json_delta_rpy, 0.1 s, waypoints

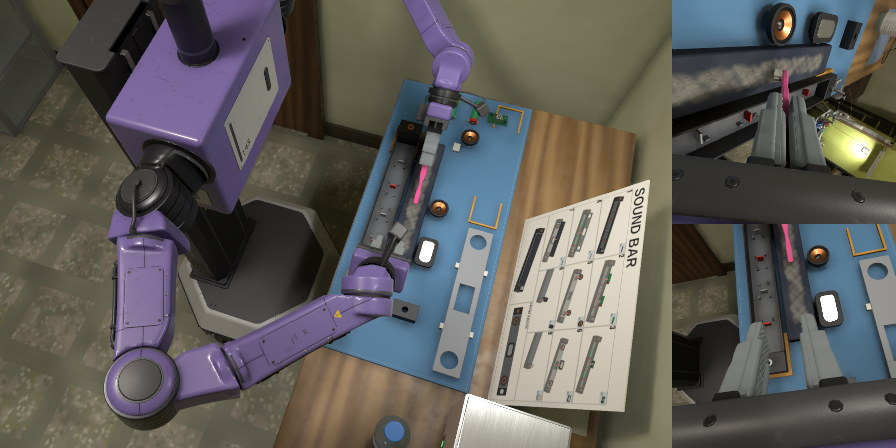R 426 -130 195, 0 72 -69, 100 0 0, 30. L 442 136 101, 1 -77 -63, 0 -63 77, 7. Base. Camera 486 -544 1160, -16 40 -90, 95 32 -2

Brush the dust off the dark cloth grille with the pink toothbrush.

{"right": {"position": {"x": 0.5, "y": 0.4, "z": -0.5}, "rotation": {"roll": -0.2, "pitch": 0.3, "yaw": 0.1}}, "left": {"position": {"x": 0.2, "y": 78.5, "z": -2.8}, "rotation": {"roll": 1.7, "pitch": 0.6, "yaw": 0.1}, "grip": 0.00}, "base": {"forward": 0.2, "left": 0.0, "turn_left": 0.0}}
